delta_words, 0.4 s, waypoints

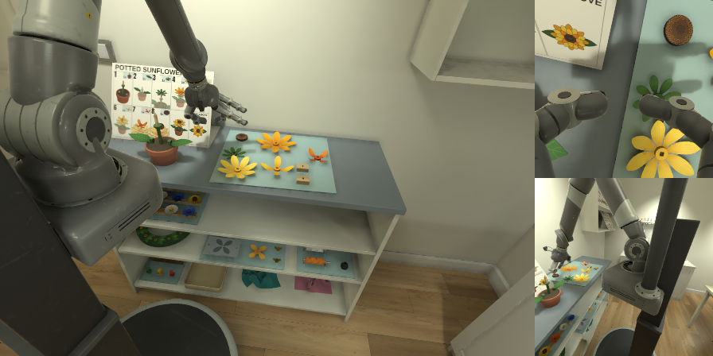R -186 471 927, 10 92 38, 99 -13 6, 27, tips 0 -27 158, 30 124 157, 0 24 160, -30 125 157. Base. Camera 608, 3 62 79, 100 -5 0

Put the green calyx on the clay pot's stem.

R right 87 down 92 near 15 tipaway 1 cw 17 tipleft 4t500500499i500500500m500500500r500500500 B500500500
